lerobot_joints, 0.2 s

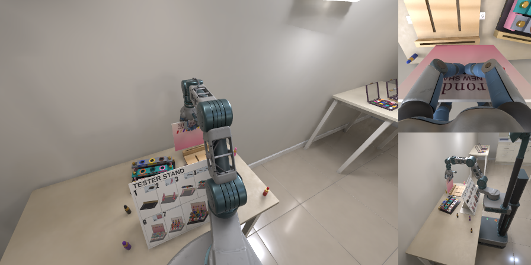R joints 23 -15 24 76 -3 73 -47, 669 -123 235, 12 0 -99, 74 67 9, 8, tips 0 -12 156, 12 0 156, 0 14 156, -14 0 157. Torso joints 575. Base. Camera 18 126 758, 70 -33 -63, -43 -90 0
{"j1.pos": 23.0, "j2.pos": -14.8, "j3.pos": 24.3, "j4.pos": 76.0, "j5.pos": -2.8, "j6.pos": 73.0, "j7.pos": -47.1, "grip.pos": 5, "thumb_x.pos": 0.0, "thumb_y.pos": -12.1, "thumb_z.pos": 156.3, "index_x.pos": 12.3, "index_y.pos": 0.0, "index_z.pos": 156.5, "middle_x.pos": 0.0, "middle_y.pos": 14.4, "middle_z.pos": 156.2, "ring_x.pos": -14.2, "ring_y.pos": 0.0, "ring_z.pos": 156.9, "t1.pos": 575.1, "forward.pos": 0.0, "left.pos": 0.0, "turn_left.pos": 0.0}

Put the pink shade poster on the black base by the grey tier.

{"j1.pos": 18.5, "j2.pos": -16.2, "j3.pos": 23.7, "j4.pos": 76.5, "j5.pos": -0.9, "j6.pos": 74.1, "j7.pos": -40.7, "grip.pos": 0, "thumb_x.pos": 0.0, "thumb_y.pos": 5.3, "thumb_z.pos": 145.5, "index_x.pos": -14.1, "index_y.pos": 0.0, "index_z.pos": 138.8, "middle_x.pos": 0.0, "middle_y.pos": -11.4, "middle_z.pos": 139.3, "ring_x.pos": 14.1, "ring_y.pos": 0.0, "ring_z.pos": 138.0, "t1.pos": 575.1, "forward.pos": 0.0, "left.pos": 0.0, "turn_left.pos": 0.0}
